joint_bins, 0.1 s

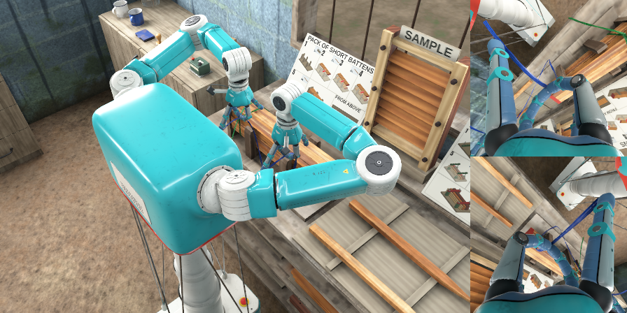R joints 85 58 -55 135 109 -98 7, 289 -173 1212, 0 0 -100, 1 100 0, 0, tips 0 -4 111, 87 0 116, 0 7 111, -79 0 120. L joints 94 34 -61 119 103 -97 15, 296 45 1213, 1 -1 -100, 2 100 -1, 0, tips 0 6 111, 83 0 119, 0 -5 110, -83 0 119. Torso joints 592. Base. Camera -320 -792 2093, 40 58 -71, 79 -62 -6

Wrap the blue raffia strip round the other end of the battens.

128 128 128 128 128 128 128 1 128 128 128 128 128 128 128 128 128 128 128 128 128 128 128 128 128 128 128 0 128 128 128 128 128 128 128 128 128 128 128 128 128 128 128 128
